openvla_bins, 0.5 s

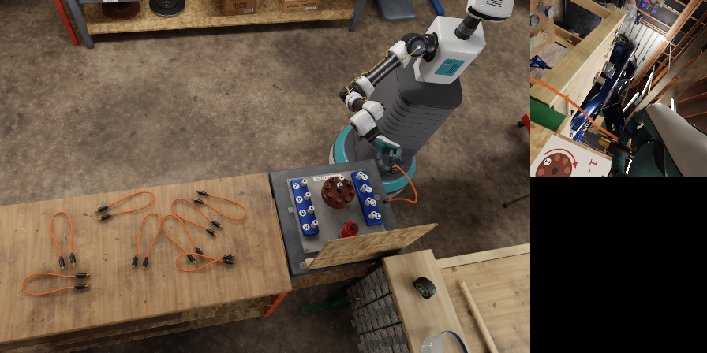R 473 -17 1475, 0 97 -25, 100 1 4, 2, tips 17 36 106, 18 60 107, 6 45 63, -10 43 56, -22 42 51. Base. Camera 2387, 10 -45 -89

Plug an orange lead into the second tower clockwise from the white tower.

120 155 181 128 128 128 0 128 128 128 128 128 128 128 128 128 128 128 128 128 128 128 128 128 128
